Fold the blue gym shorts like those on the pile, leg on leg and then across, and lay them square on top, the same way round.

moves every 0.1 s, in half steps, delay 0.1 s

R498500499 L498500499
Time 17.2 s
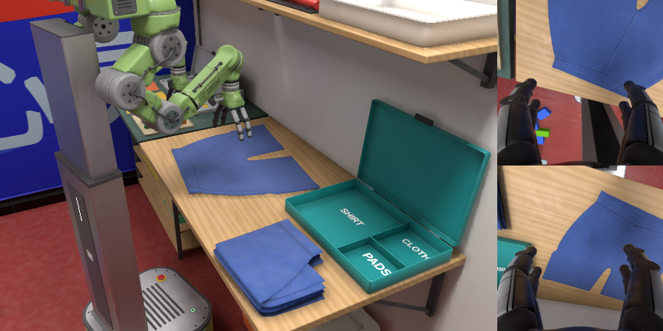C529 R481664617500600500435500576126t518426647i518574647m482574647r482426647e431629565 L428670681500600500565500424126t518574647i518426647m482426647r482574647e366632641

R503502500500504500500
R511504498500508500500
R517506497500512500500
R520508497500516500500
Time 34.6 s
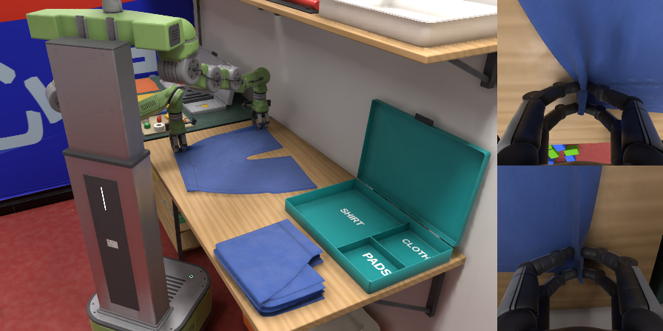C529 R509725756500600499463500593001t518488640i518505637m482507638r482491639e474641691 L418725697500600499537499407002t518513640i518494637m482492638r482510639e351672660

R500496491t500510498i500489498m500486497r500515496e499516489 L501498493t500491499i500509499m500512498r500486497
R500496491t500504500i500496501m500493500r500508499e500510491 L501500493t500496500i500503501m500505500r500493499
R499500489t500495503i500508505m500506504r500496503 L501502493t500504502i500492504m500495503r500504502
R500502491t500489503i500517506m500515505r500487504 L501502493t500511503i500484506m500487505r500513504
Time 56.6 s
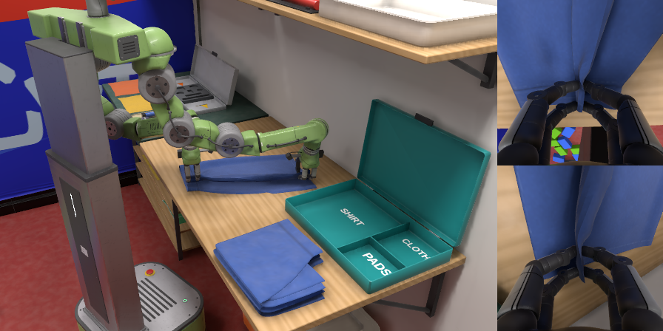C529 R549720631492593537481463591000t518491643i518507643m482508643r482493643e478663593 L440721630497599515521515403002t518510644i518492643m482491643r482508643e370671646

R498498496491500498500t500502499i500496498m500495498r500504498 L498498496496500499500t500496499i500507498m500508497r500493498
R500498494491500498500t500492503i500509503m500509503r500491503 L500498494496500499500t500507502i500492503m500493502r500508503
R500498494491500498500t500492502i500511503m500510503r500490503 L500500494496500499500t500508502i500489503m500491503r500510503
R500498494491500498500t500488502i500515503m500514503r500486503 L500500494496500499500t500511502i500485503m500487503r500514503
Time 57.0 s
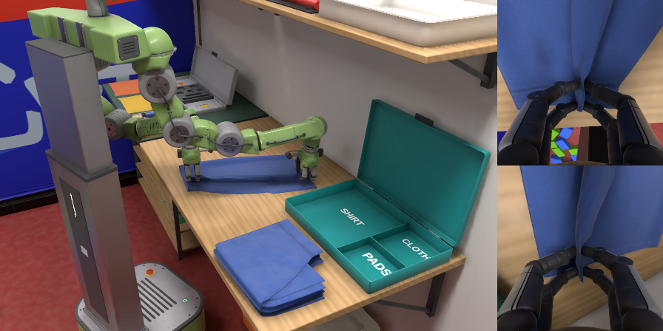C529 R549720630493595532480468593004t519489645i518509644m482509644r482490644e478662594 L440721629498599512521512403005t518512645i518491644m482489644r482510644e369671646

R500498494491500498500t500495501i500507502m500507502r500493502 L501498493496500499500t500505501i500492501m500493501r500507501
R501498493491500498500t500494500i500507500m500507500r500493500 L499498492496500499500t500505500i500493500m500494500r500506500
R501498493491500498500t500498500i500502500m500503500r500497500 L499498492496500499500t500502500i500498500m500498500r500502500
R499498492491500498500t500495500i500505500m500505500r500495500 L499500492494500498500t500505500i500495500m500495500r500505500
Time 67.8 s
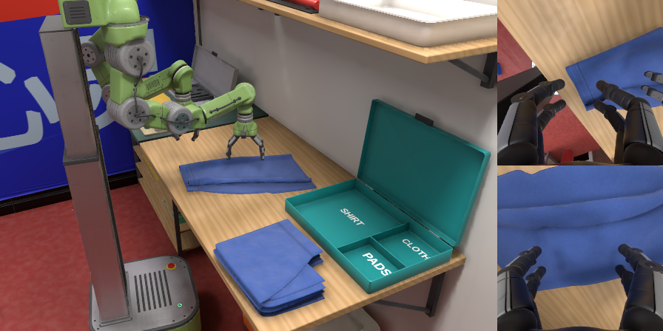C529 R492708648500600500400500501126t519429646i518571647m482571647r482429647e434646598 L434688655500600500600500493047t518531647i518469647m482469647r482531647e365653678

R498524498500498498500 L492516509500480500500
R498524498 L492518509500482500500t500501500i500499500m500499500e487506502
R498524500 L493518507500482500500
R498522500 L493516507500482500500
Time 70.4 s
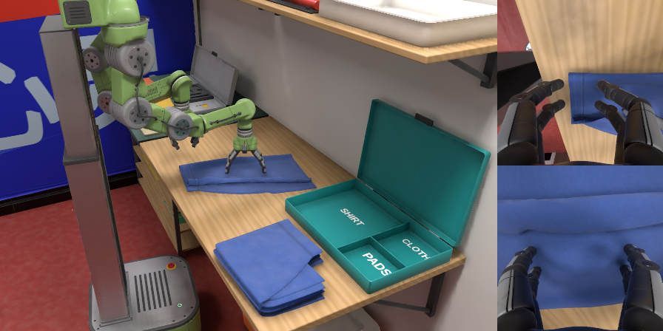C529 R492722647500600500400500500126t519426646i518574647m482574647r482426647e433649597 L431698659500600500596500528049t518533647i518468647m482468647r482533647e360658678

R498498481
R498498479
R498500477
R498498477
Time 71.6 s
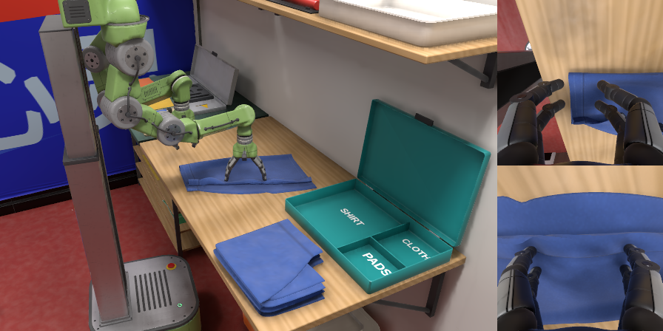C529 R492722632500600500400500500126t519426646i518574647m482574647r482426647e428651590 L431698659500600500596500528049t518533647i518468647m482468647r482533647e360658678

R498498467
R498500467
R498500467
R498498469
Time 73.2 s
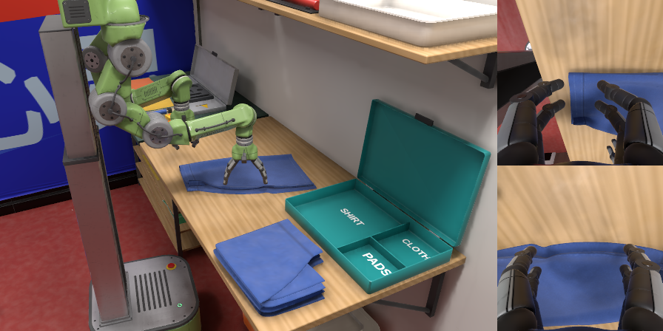C529 R492711612501600500400501500126t519426646i518574647m482574647r482426647e421648582 L431698659500600500596500528049t518533647i518468647m482468647r482533647e360658678

R498484498
hold
hold
hold
hold
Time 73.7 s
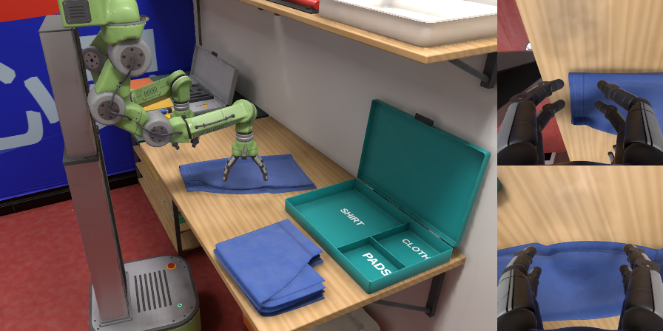C529 R492709612500600500400500500126t519426646i518574647m482574647r482426647e421647582 L431698659500600500596500528049t518533647i518468647m482468647r482533647e360658678

hold
R500500500
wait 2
R498500500
hold
R494500501t500503500i500497500m500497500r500503500
R476500508500498500500t500508503i500489504m500489504r500511504 L498500502
R456498518500494500500t500502500i500499500m500499500r500501500e471494492 Le498502500
R445498522500494500500t500501500i500498500m500499500r500501500 L495500503
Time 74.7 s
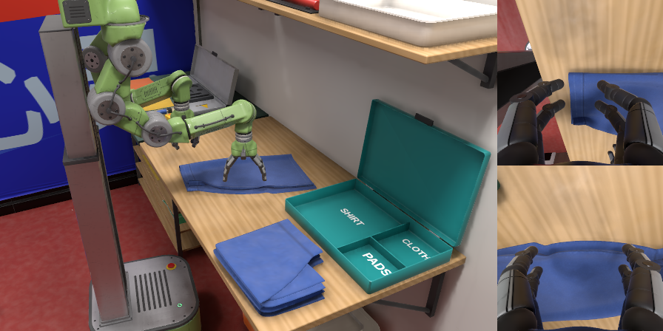C529 R489709613500600500400500499121t519431648i518568648m482568649r482432649e418647581 L431698659500600500596500528049t518533647i518468647m482468647r482533647e360658678

R445498522500494500500t500510502i500484503m500485503r500515503
R449500523500494500500t500500499i500501499m500502499r500499499 L497500504
R451500521502494500500t500502499i500500498m500501498r500499498
R451500519502494502500t500499498m500505497r500495497 L498500502
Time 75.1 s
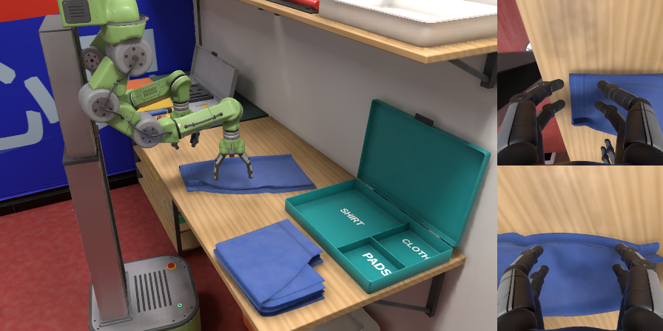C529 R478709618501600499400501494112t519435648i518563649m482564649r482436649e411647578 L431698660500600500596500528049t518533647i518468647m482468647r482533647e359658678

R453500519500494502500t500503499i500498498m500498498r500502498 L498502502500498500500t500499500
R453500519500492500500t500504500i500497499 L497502504
R454500517t500505500i500496500m500495500r500505500
R458500518502494500500i500495500m500496500r500504500 L498502502
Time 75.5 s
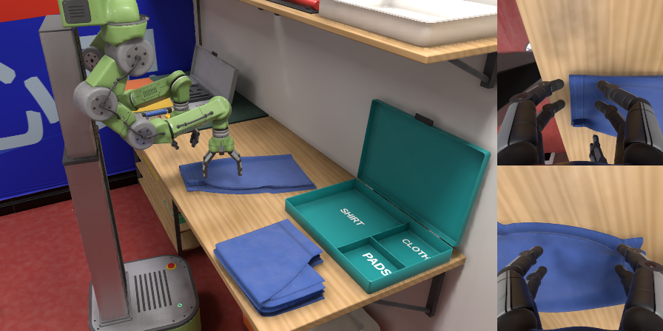C529 R469709621500600499401500490110t519437647i518563647m482564647r482436647e407647576 L430699660500600500596500529049t518532647i518468647m482468647r482533647e359658678

R460500517500492500500t500505500i500495500m500493500r500505500 L498502502i500501500r500499500
R460500515500494502500t500501500i500495500m500496500r500504500 L497502504
R462498515500494502500t500503500i500495500m500496500r500504500 L497502504
R464500515502494500500t500507500i500495500m500496500r500505500
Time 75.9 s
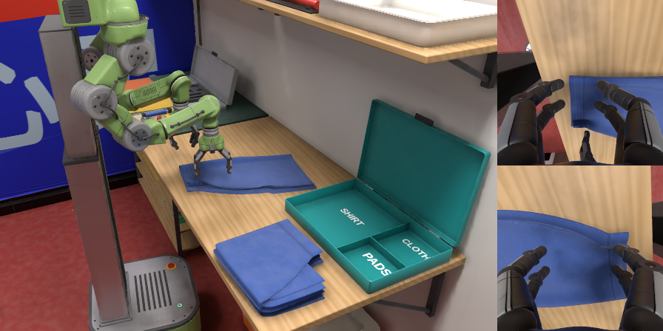C529 R459709625500600499401500485099t519442647i518557647m482558647r482442647e404647572 L430699661500600500596500528048t518532647i518468647m482468647r482532647e358658678

R467500514502494500500t500504500i500495500m500493500e494508487 L498502502
R467500512500494502500t500507500i500495500m500496500r500505500e496508489 L497504504
R469500510500494502500t500503500i500495500m500496500r500505500 Lt500499500i500502500m500502500r500498500
R471498511500494500500t500507500i500495500m500496500r500505500 L500504502i500501500m500501500r500499500
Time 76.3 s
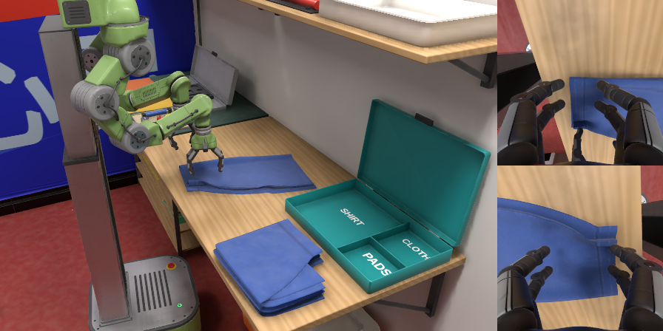C529 R453709628500600500402500481088t519448647i518552647m482553647r482446647e403648570 L430700661500600500596500529048t518532647i518468647m482468647r482532647e358658678

R474500509500494500500t500507500i500495500m500493500r500505500 L500504502
R476500510500494500500i500495500m500495500r500505500e500510492 L497504504i500499500e500498500
R478500508502494500500t500501500i500495500m500495500r500505500e499514494 L498504502500498498500e498496500
R480500506500494500500t500504500i500495500m500495500r500505500 L498504502e496498501
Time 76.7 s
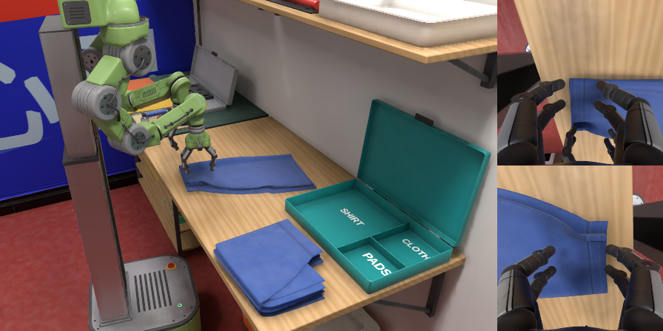C529 R447709630501600500403501476073t519456647i518545646m482547647r482453647e402649567 L429701662500600500596500529046t518531647i518469647m482469647r482531647e357658678

R480500506500494502500t500502500i500495500m500495500r500505500 L498502502i500501500
R483500505500492502500t500502500i500495500m500495500r500505500 L498504502500500500500i500501500
R485500503t500504500i500495500m500495500r500505500 L500504502
R489504504500496500500i500495500m500495500r500505500 L500506502
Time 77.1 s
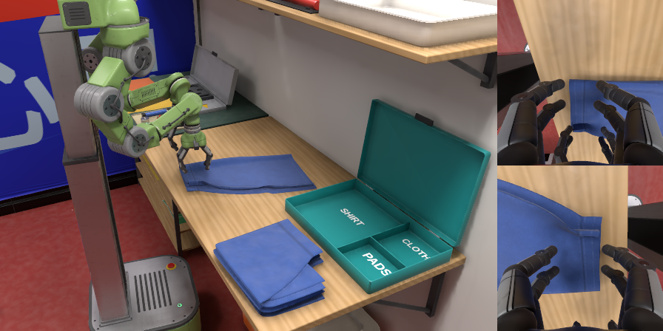C529 R443709631500600499404500471066t519458647i518540646m482541647r482458647e403649566 L429702662500600500596500529046t518531647i518469647m482469647r482531647e356658678

R489510504t500505500i500495500m500495500r500505500 L498506502
R489518504t500505500i500495500m500495500r500505500 L497508504
R491522502t500505500i500495500m500495500r500505500 L497508504
R491528502t500505500i500495500m500495500r500505500 L500510502
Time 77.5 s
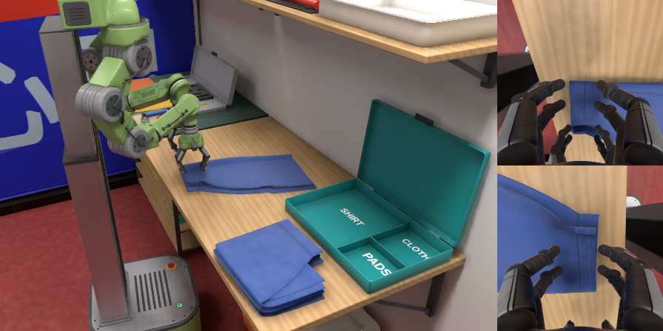C529 R441711632500600499405500470055t519464647i518535647m482536647r482463647e403650566 L429703663500600500596500529046t518531647i518469647m482469647r482531647e356659678

R491530502t500505500i500495500m500495500r500505500 L500512502
R494532501t500506500i500495500m500495500r500505500 L498512502
R494528501t500506500i500495500m500495500r500505500 L498512502
R494522499t500506500i500495500m500494500r500505500 L498512502
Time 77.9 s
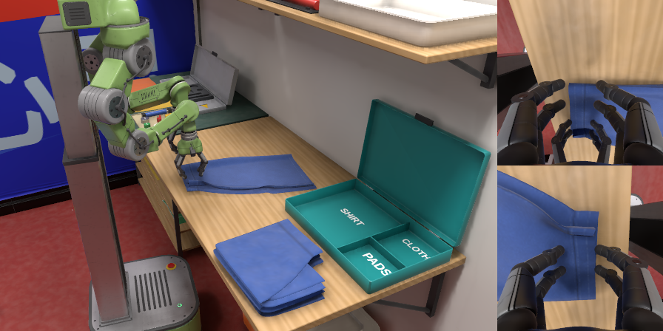C529 R440718632500600499404500470043t519470647i518529647m482531647r482469647e403652565 L429705663500600500596500529046t518531647i518469647m482469647r482531647e355659677

R496516497m500495500r500505500 L500512500
R497510495t500509498i500488497m500488497r500512497 L500512498
R497504493t500516494i500478492m500478492r500522492 L501512496
R500502490t500499500i500501500m500501500r500500501 L502514492
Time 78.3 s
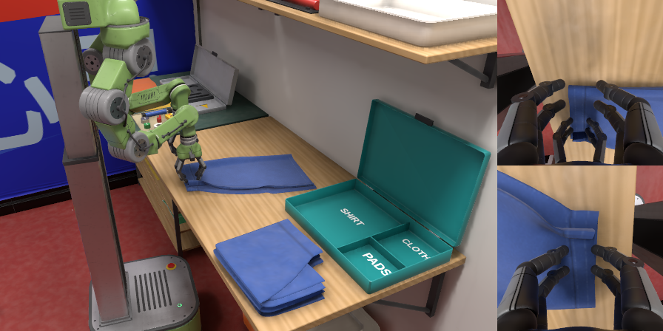C529 R439722632500600499404500470024t518480646i518520645m482520645r482479645e403653564 L429708663500600500596500529046t518531647i518469647m482469647r482531647e354660678

R502502488t500493502r500493503 L500514488
R505502487 L501514486
R505502485i500506502r500495501 L503514486
R505502485 L503514486
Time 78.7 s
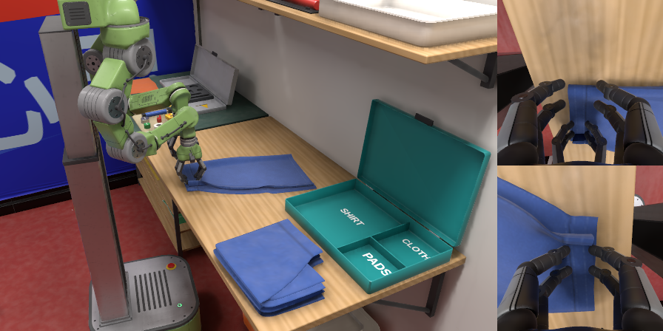C529 R439722629500600500404500470030t518477647i518523646m482523646r482477647e401653563 L429711661500600500596500529046t518531647i518469647m482469647r482531647e355661679

R505502487t500498500i500502500m500502500r500498500 L503512486
R502500488 L502512488
R502500488t500497500i500502500m500503500r500497500 L502514488
R502502488i500502500 L502512488
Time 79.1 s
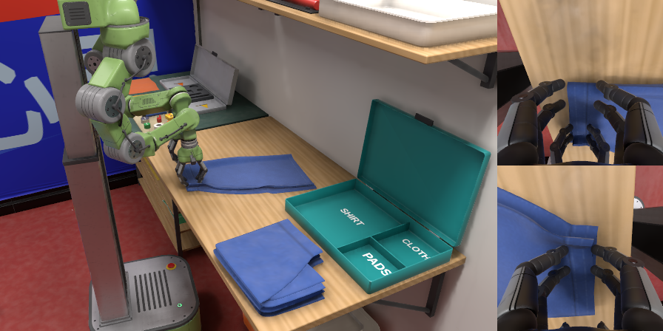C529 R440722627500600500404500470034t518475647i518525646m482525646r482475647e400652562 L430714658500600500596500529046t518531647i518469647m482469647r482531647e357662680

R502502488t500498500i500503500m500503500r500497500 L502510488
R502500488t500498500 L502510488
R502500490t500498500i500503500m500502500r500497500 L502512488
R502502490t500498500m500502500 L502512490
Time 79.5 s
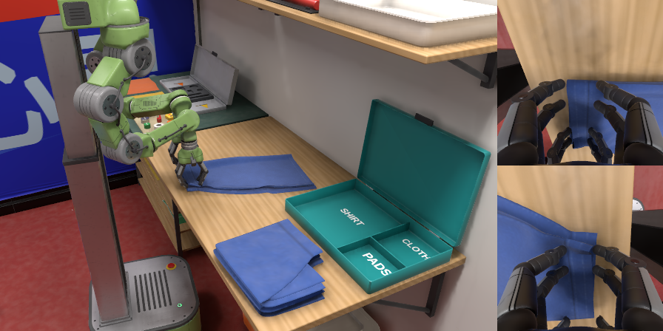C529 R441722624500600500405500470039t518472647i518528646m482528646r482472647e398652561 L430717656500600500596500529046t518531647i518469647m482469647r482531647e358663681

R502502492t500498500i500503500m500503500r500497500e493508495 L502512492e502500500
R499502494t500498500 L501512494
R499502496 L499512494
R501502496 L499512496
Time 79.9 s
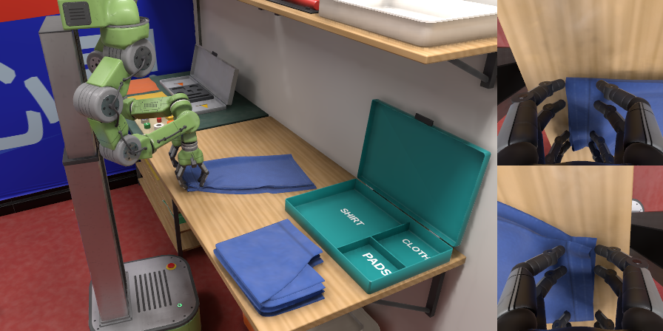C529 R441723623500600500404500470045t518470647i518530646m482531646r482469647e397653560 L431720654500600500596500529046t518531647i518469647m482469647r482531647e359663681

R500504498 L500512498
R498506500 L500514500
R498506500 L498514500
R498508500 L498516500
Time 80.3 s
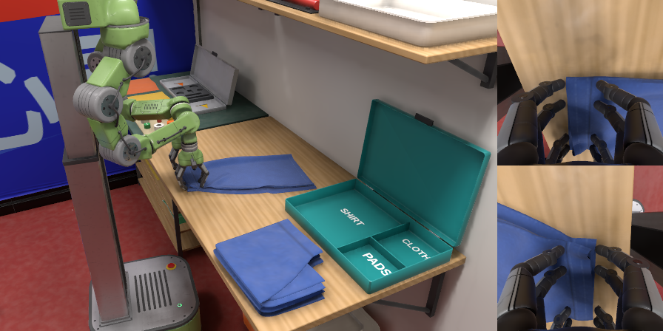C529 R441724623500600500404500470045t519469647i518531646m482531646r482469647e397653560 L430722654500600500596500529046t518531647i518469647m482469647r482531647e359663681

R498510500 L500514500
Rt500499500 L498510502
hold
R498508498500500502500
